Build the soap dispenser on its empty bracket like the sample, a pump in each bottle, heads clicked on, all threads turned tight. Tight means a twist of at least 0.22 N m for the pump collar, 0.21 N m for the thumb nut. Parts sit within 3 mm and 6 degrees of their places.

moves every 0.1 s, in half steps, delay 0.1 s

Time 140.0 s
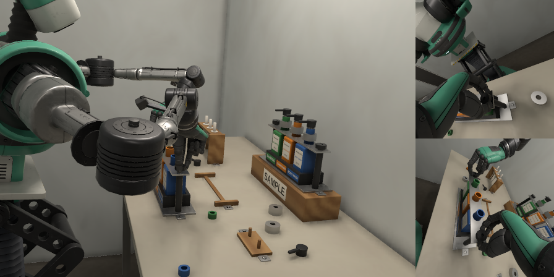C516 R491590499495600501522500597022t515529624i524568626m506565625r490543556l478542551e478549391 L472590566499600494582504556021t516471624i524436625m506433625r490457556l478458551e414545594

R501500498498498499500t500498500i500502500m500502500 L501500498501498498500t500501500i500498500m500498500
R500500500498482499500t500498500i500502500m500503500 L499500497501478498500t500502500i500497500m500498500
R499500502500460500500t500495500i500505500m500506500r500500501l500500501 L497500498500454500500t499505500i500493500m500495500r500500501l500500501
R500500504501432498500t500493500i499506499m500507500r500499502l501498503 L496500500500424500500t499508500i500493500r500501502l501502503e444504535
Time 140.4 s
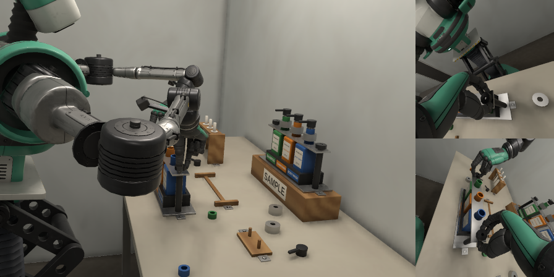C516 R491590499496600500513500599027t515527624i524570626m506567625r490543556l478542551e478550392 L472590566500600495576503565026t516473624i524434625m506431625r490457556l478458551e413545595

R498500506499408497500i500504499m500505500r500498506l501497504 L496500500503398499500t499506500r500502506l501503504
R497498505499396497500i500500499r500499504l500499504 L497500498503386499500r500501504l500501503
R495498504501392498500i500499500l500499503e541526576 L498500496502384501500i500499500l500501502e398498541
R496500502501392498500r500500502 L499496497502384501500r500500502l500500502
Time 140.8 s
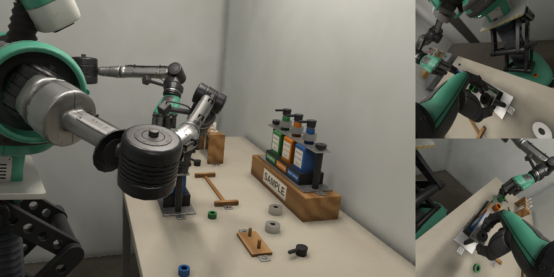C516 R491590500498600499449500586038t515521624i524574625m506573625r490541561l478540556e484554401 L471590566502600498513502599037t515480624i524427625m506427625r490459561l478460555e398546604

R497500501501394498500i500499501l501500502 L499496497500384500500
R498500499500398500500r500500502 L499498497500388500500r500500502l500500502e414484516
R498500499500404500500r500500502l501500502 L501498498500394500500r500500502
R498500499501408498500r500500502l500500502e523484572 L501496498500400500500r500500502l500500502
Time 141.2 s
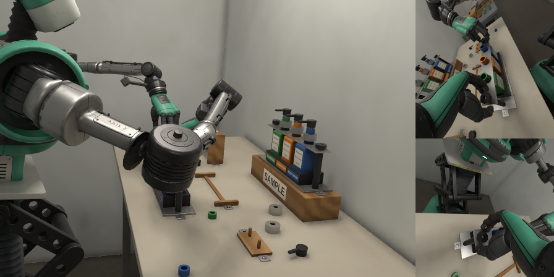C516 R490590500499600499404499527038t515521624i524573626m506573625r490541563l479540558e491558418 L471590565501600501435500576038t515480624i524427625m506427625r490459563l478460557e379544609

R499500497499412497500r500500502e524458558 L501498498500406500500r500500502
R502498497499418497500t500502501i500495500m500496500r500499502l500500501e521442549 L501498498500410500500t500497500i500503500m500503500r500501502l501500502
R501498498500430500500t500508501i500494500m500491500e515446540 L503496499498422499500t500492500i500508500m500509500
R501500498500448500500t500510500i500494500m500495500e509456530 L501498498498440499500t500499500i500501500m500501500
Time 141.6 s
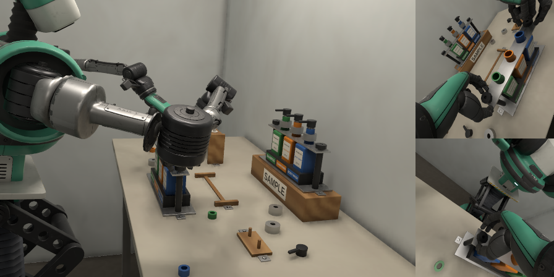C516 R490590500500600500406500465034t515521625i524571626m506571625r490540566l478539559e495551431 L472590565500600500402500519035t515478624i524429625m506428625r490459566l478461559e372541610

R500502500500472500500t500506500i500494500m500495500e505470515 L501500498500466500500t500494499i500502499m500503499r500500499l500500499
R500500500t500504499i500498500m500499500 Lt500498501i500503500m500501500r499500500l500501500
Rt500508498i500497499m500497499r500500498l501500499e501488498 Li500504500m501500500r500500501
R498500499500506500500t501513496i499495498m500495498r500500497l501500497e502484494 L498500499500506500500t500503501r500500501l500500501
